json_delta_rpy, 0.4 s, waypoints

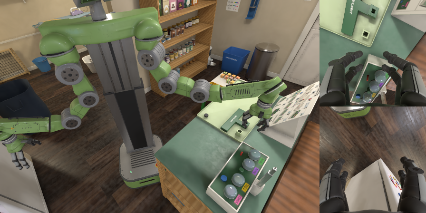R 189 -583 107, 0 0 -100, 100 -10 0, 126, tips 18 -74 147, 18 74 147, -18 74 147, -18 -74 147. L 388 659 174, 1 -1 -100, 62 78 0, 47, tips 19 31 146, 18 -31 147, -18 -31 147, -18 31 146. Base. Camera 801 99 853, -72 11 -69, 22 97 -8

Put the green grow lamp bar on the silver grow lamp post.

{"right": {"position": {"x": 0.0, "y": -0.2, "z": -0.2}, "middle": {"middle_x": 0.0, "middle_y": -0.1, "middle_z": 0.0}, "ring": {"ring_x": 0.0, "ring_y": 0.1, "ring_z": 0.0}}, "left": {"position": {"x": -53.9, "y": 29.0, "z": -30.0}, "rotation": {"roll": -0.7, "pitch": -0.8, "yaw": 25.2}, "thumb": {"thumb_x": 0.0, "thumb_y": 0.1, "thumb_z": 0.0}, "index": {"index_x": 0.0, "index_y": -0.1, "index_z": -0.1}, "middle": {"middle_x": 0.0, "middle_y": -0.1, "middle_z": -0.1}, "ring": {"ring_x": 0.0, "ring_y": 0.1, "ring_z": -0.1}}, "base": {"forward": 0.0, "left": 0.1, "turn_left": 0.0}}
